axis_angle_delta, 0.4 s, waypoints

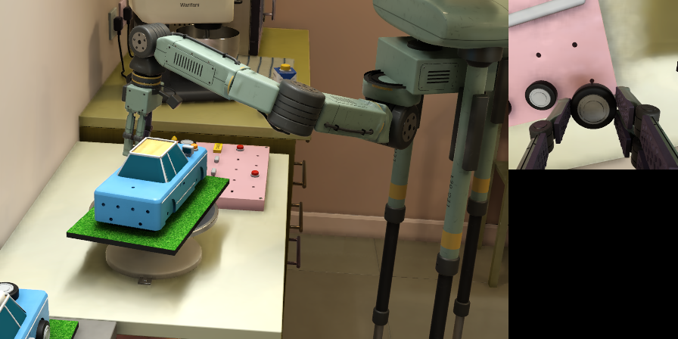R 789 -90 974, 10 -4 -99, 58 82 2, 46. Base. Camera 1088 1668 1662, -29 -88 -38, -96 29 5

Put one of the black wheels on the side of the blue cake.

position: -4.8 5.1 12.0; rotation: -0.46 -0.89 -0.09 19.3; gripper: 3.7
base: 0.0 0.0 0.0
